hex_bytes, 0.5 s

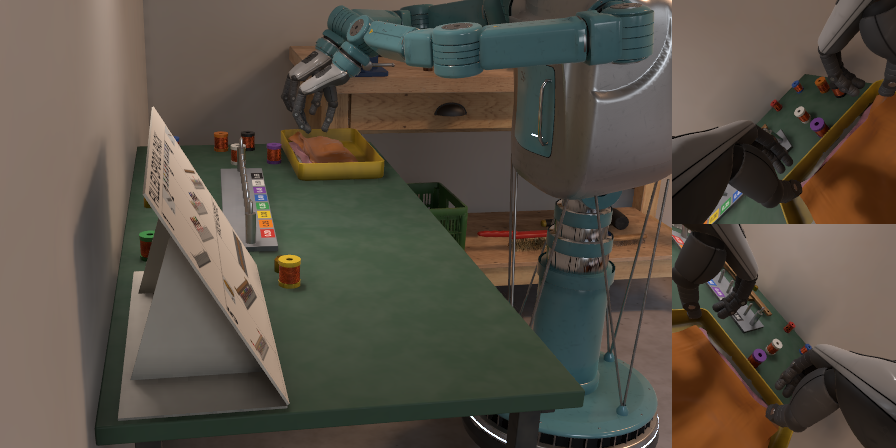R -63 429 1978, 0 100 0, -93 -1 -36, 22, tips 15 28 124, 21 65 125, 4 65 125. L -32 429 1817, 0 100 0, 99 0 10, 22, tips 15 -29 124, 21 -65 125, 4 -65 125. Base. Camera 535, 1 34 94, 100 -3 0

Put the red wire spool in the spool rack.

7F980A7EF80080080EC148007DF8007FC8257FE7FF8297FC7D28107F38008007F2C0D80081F8088007E18007FA7D87FC800800800
